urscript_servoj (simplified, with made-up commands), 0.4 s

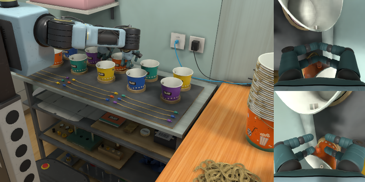R joints 76 33 -97 75 -119 49 57, 651 -166 71, 50 9 -86, -87 7 -50, 23, tips 19 -20 109, 19 19 109, -19 20 109, -19 -20 109. L joints 74 -3 -95 47 -133 68 62, 651 13 78, 52 18 -83, 85 -7 52, 0, tips 19 4 110, 19 -7 111, -19 -7 110, -19 6 110. Torso joints 647. Base. Camera -575 -930 707, 75 44 -50, 52 -86 1
right: servoj([1.3350, 0.5818, -1.6958, 1.3034, -2.0781, 0.8483, 0.9880])
right: rq_move(202)
right: set_thumb([0.019, -0.020, 0.109])
right: set_index([0.019, 0.019, 0.109])
right: set_middle([-0.019, 0.020, 0.109])
right: set_ring([-0.019, -0.020, 0.109])
left: servoj([1.2970, -0.0587, -1.6614, 0.8287, -2.3278, 1.1908, 1.0823])
left: rq_move(255)
left: set_thumb([0.019, 0.004, 0.110])
left: set_index([0.019, -0.007, 0.111])
left: set_middle([-0.019, -0.007, 0.110])
left: set_ring([-0.019, 0.006, 0.110])
set_torso([0.647])
set_base([0.000, 0.000, 0.0000])

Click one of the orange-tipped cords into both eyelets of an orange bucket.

right: servoj([1.3340, 0.5640, -1.6914, 1.2740, -2.0473, 0.8346, 0.9293])
right: rq_move(217)
right: set_thumb([0.019, -0.017, 0.109])
right: set_index([0.019, 0.017, 0.108])
right: set_middle([-0.019, 0.017, 0.108])
right: set_ring([-0.019, -0.017, 0.108])
left: set_thumb([0.019, 0.000, 0.107])
left: set_index([0.019, 0.000, 0.106])
left: set_middle([-0.019, -0.001, 0.106])
left: set_ring([-0.019, 0.001, 0.106])
set_base([0.000, 0.000, -0.0002])
